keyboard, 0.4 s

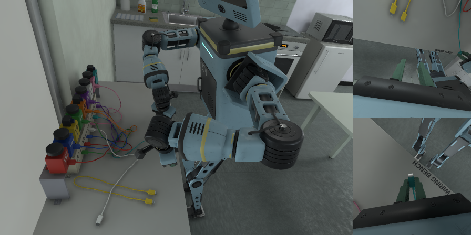R 33 720 884, 17 94 30, 87 0 -49, 15. L 59 598 521, 26 91 34, -21 -29 94, 34. Base. Camera 798, 8 62 78, 99 -13 0

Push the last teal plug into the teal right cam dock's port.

R> a62 r17 w47 q26 x15
